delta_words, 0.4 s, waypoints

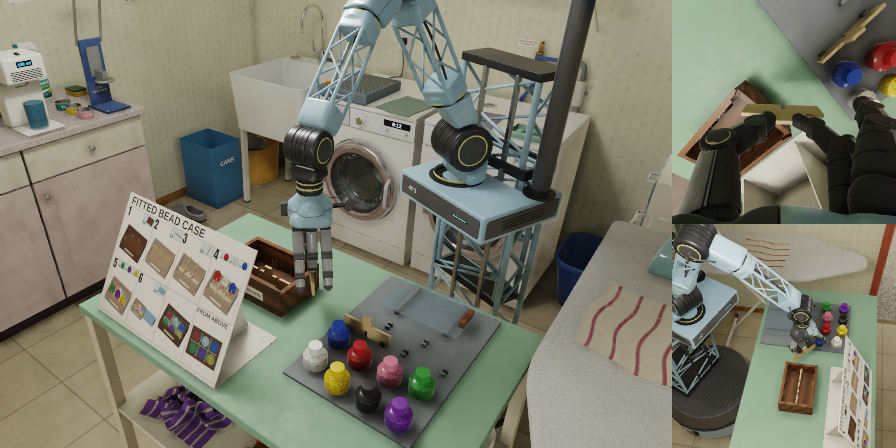R -51 702 1027, 1 100 -5, 11 -5 -99, 19, tips 0 -22 175, 30 98 176, 0 20 178, -30 98 176. Camera 1670, 1 51 86, 100 -1 0

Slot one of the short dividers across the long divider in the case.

R left 127 up 5 away 98 tipaway 1 cw 23 close 14t500506498i500500500m500490497r500500500
